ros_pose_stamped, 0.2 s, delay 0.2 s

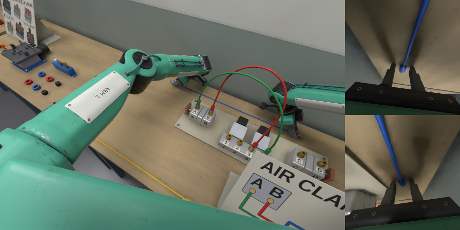R 602 -414 19, -21 -60 -77, 94 -33 0, 32. L 800 152 17, 22 61 -76, -94 33 0, 34. Base. Camera 130 15 623, 58 14 -80, 23 -97 0
right_pose: {position: {x: 0.6018, y: -0.4142, z: 0.0192}, orientation: {x: 0.769, y: 0.543, z: -0.275, w: 0.194}}
right_gripper: {position: 0.0320}
left_pose: {position: {x: 0.7997, y: 0.1524, z: 0.0174}, orientation: {x: -0.541, y: 0.766, z: 0.200, w: 0.284}}
left_gripper: {position: 0.0336}
base: {forward: 0.0000, left: 0.0000, turn_left: 0.000}

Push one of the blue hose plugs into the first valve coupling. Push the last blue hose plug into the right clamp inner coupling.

right_pose: {position: {x: 0.6005, y: -0.4180, z: 0.0142}, orientation: {x: 0.769, y: 0.543, z: -0.274, w: 0.195}}
left_pose: {position: {x: 0.8005, y: 0.1565, z: 0.0115}, orientation: {x: -0.541, y: 0.766, z: 0.199, w: 0.284}}
base: {forward: 0.0001, left: 0.0001, turn_left: 0.000}
